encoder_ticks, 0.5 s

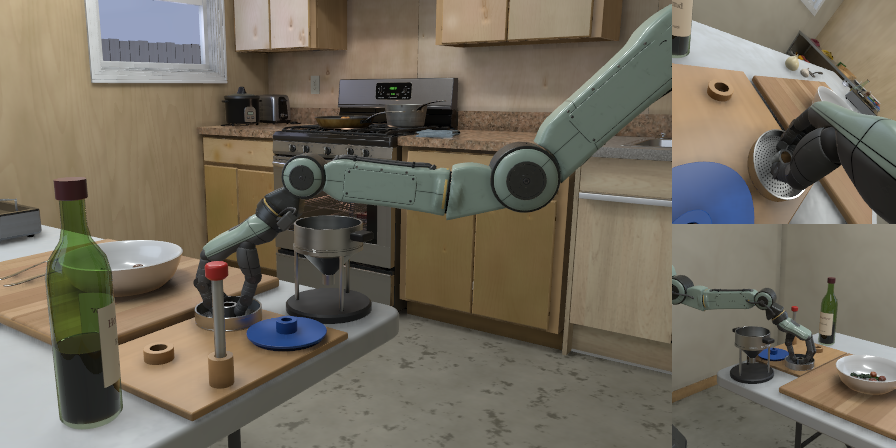R joints -37 38 58 2 -56 -3, 667 477 39, 4 3 -100, 76 64 5, 21, tips 20 37 148, 27 76 150, 5 78 150, -16 73 145. Torso joints 589. Camera -214 1046 403, 72 -67 -21, -68 -73 -1
1626,2478,2707,2072,1414,2008,21,20,37,148,27,76,150,5,78,150,-16,73,145,589

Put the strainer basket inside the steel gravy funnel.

1628,2479,2770,2075,1347,2009,6,20,47,145,27,70,148,5,71,148,-16,72,145,590
